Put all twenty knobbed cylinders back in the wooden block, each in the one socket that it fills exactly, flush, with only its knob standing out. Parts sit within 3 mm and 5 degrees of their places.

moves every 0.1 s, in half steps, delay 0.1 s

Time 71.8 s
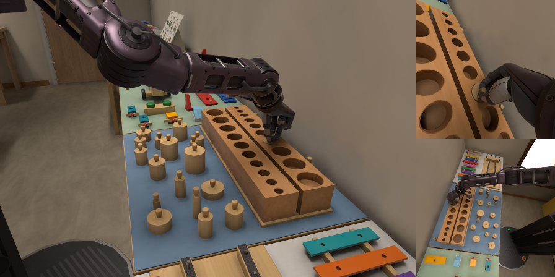C527 R536584425501600500565499576004t513530604i520548606m505545604r491536547l481535543e464523378

R497492501t500496500i500503500m500504500
R497478501t500492500i500508499m500510500r500499501l500500501
R494464499t500490500i500510499m500513500
R476460486t500493500i500507499m500509500r500500504l501498504
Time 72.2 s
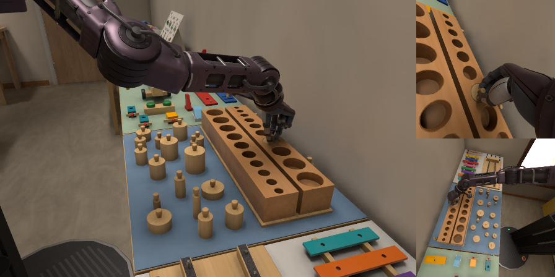C527 R536583424501600500565499576012t513526605i520552606m505550605r491536547l481535543e464523377

R454464472500504500500t500497500r500499504l501499503
R427478458500506500500r500499506l501499505e453488416
R411490450500508500500e439490413
R405502445499510502500r500500504l500499503
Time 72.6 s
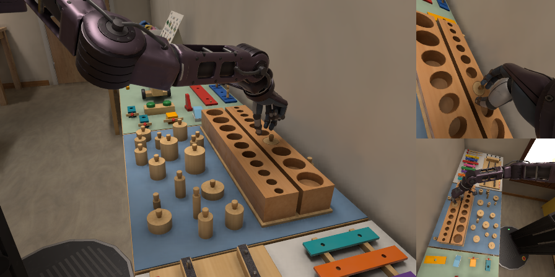C527 R528576419501600500567499574027t513520605i520559605m505559605r491534551l482533547e459520364

R407508444499510502500r500500502l500500501
R405512445501510503500l500500501
R405514445501508503500
R405514445499508502500
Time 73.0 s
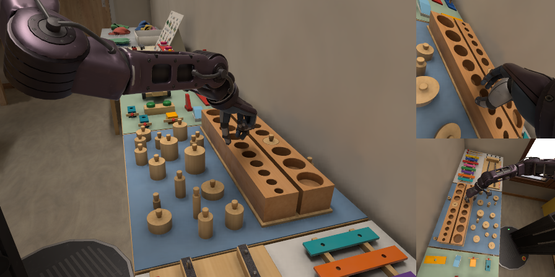C527 R509577408501600500572499569027t513520605i520559605m505559605r491534555l482533549e443518348

R407516444499508502500
R410516448500510500500
R417518451499508502500
R439518465499506502500
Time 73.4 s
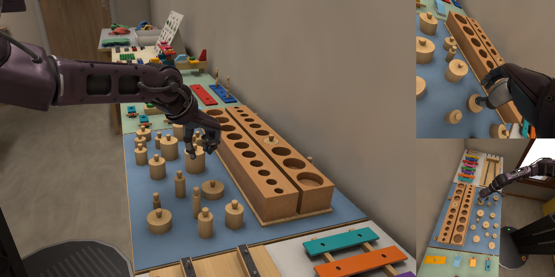C527 R490580396500600500576499565027t513520605i520559605m505559605r491534555l482533550e424517339

R462516478499504502500
R481510493
R494504499
hold
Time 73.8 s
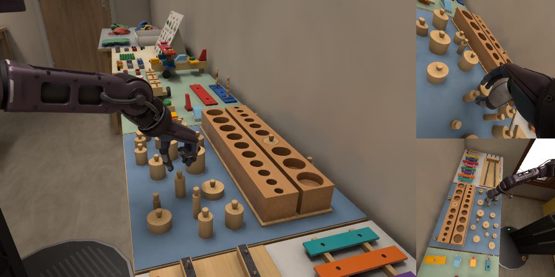C527 R480583390500600500578500562027t513520605i520559605m505559605r491534555l482533550e414515337

hold
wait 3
R502502505
hold
hold
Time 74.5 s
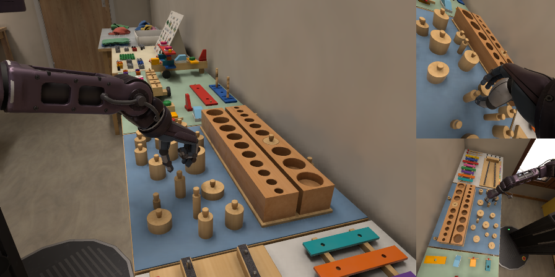C527 R481583390500600500578500562027t513520605i520559605m505559605r491534555l482533550e414516337

hold
R501514503t500505500i500496501m500496501
R501530503
R501532503t500505500i500495500m500496500
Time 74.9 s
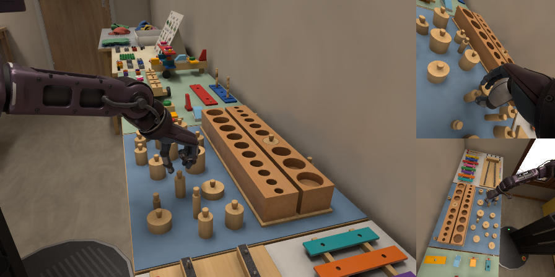C527 R481585391499600500578500562023t513522605i520558606m505557605r491534555l482533550e414516338

R500522504t500505500i500493500m501495500
R500510504t499505500i500493500m501495500
Rt499505500i500494500m500495500
Rt500505500i500493500m500494500
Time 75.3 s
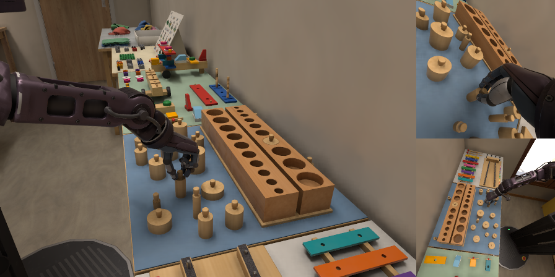C527 R481589391500600500578500562010t513528605i520550606m506551606r491534555l482533550e415519339

Rt500505500i500493500m500494500
Rt500502499i499497499m500499499
Rt501508497i499497498m500498498r500500499
Rt501511496m499498498r500500497l501500498
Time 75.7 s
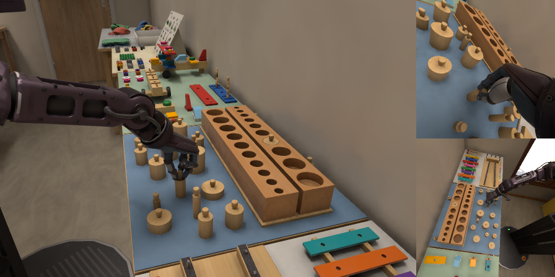C527 R481589391500600500578500562006t512528605i520546606m506548606r491534555l482533550e415518339

hold
Ri499495498m500495498
Rt501508498m500495498r500500498l500500498
R499496502r500500498
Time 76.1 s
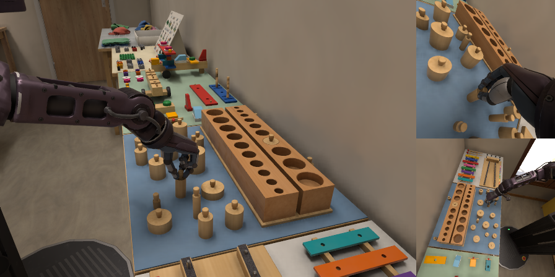C527 R481589391500600500578500562005t513531604i521546605m505549605r491534553l482533548e415519339

R501480503
R503458508r500500498l501501498
R512434524e507492495
R523422543
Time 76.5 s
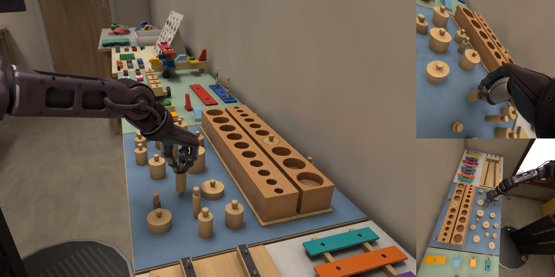C527 R481584392500600500578500562005t513530605i521546605m505549605r492534550l482534546e414517338

R534426565r500501498l500500498
R545440583
R553456594
R555468600
